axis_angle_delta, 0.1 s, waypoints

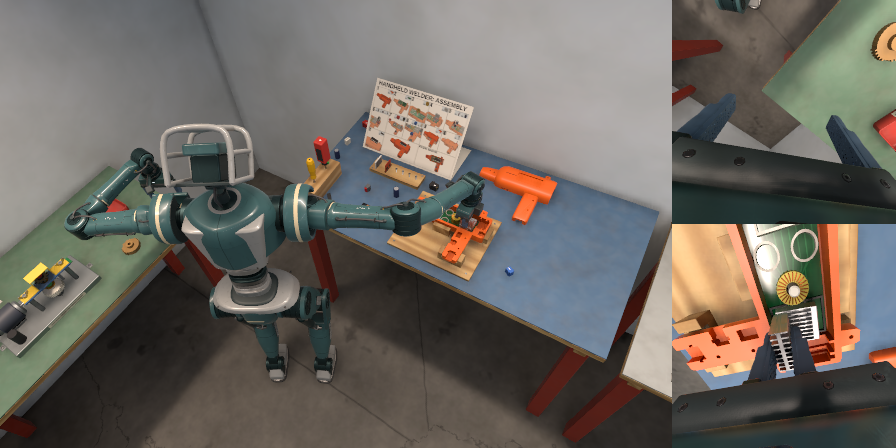R 190 -745 86, 0 -1 -100, 86 -51 1, 17. L 298 390 152, 1 -1 -100, 1 100 -1, 110. Base. Camera -830 -514 1471, 59 14 -80, 7 -99 -12

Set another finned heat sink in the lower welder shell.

right position: 0.2 0.0 -1.6; rotation: 0.30 0.94 0.19 0.3; gripper: 0.0
left position: 0.1 -0.3 0.2; rotation: 0.26 0.77 0.58 0.8
base: 0.0 0.0 0.0
